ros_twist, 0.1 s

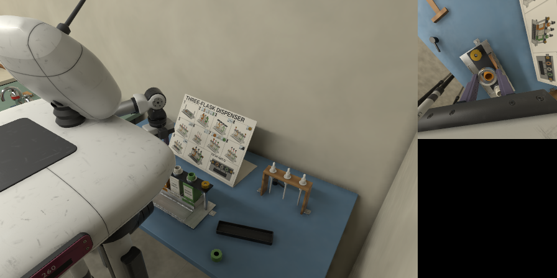R 568 211 196, -1 1 -100, 95 -31 -1, 39. Base. Camera -49 -482 852, 67 49 -56, 59 -81 -1

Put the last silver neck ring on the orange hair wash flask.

twist: {linear: {x: -0.008, y: -0.035, z: -0.086}, angular: {x: 0.00, y: 0.00, z: 0.00}}
gripper: {position: 0.000}
cmd_vel: {linear: {x: 0.000, y: 0.000}, angular: {z: 0.00}}
